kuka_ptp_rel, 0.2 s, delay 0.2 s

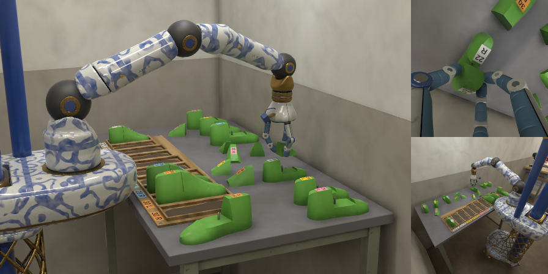R joints 4 59 11 56 -8 66 -86, 675 28 943, 0 4 -100, -3 100 4, 28, tips 0 -39 147, 10 10 147, -10 10 148. Torso joints 589. Base. Camera -112 -1463 1456, 33 90 -27, 94 -35 -2

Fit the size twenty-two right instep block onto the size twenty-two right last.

PTP_REL {A1 0.02, A2 1.15, A3 -0.05, A4 0.33, A5 0.00, A6 -1.87, A7 0.23}
GRIP(13.7)
